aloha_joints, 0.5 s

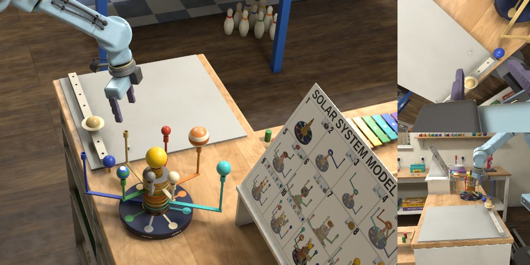R joints -24 31 -17 100 -12 49 35, 588 80 171, 16 -12 -98, -63 -78 -1, 72. Torso joints 495. Base. Camera 239 -1226 1236, 29 70 -66, 94 -35 4
[-0.420, 0.538, -0.305, 1.752, -0.202, 0.854, 0.607, 1.00, 0.495, 0.000, 0.000, 0.000]

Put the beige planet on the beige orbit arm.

[-0.693, 0.588, -0.373, 1.875, -0.161, 0.747, 1.003, 1.00, 0.495, 0.000, 0.000, 0.000]
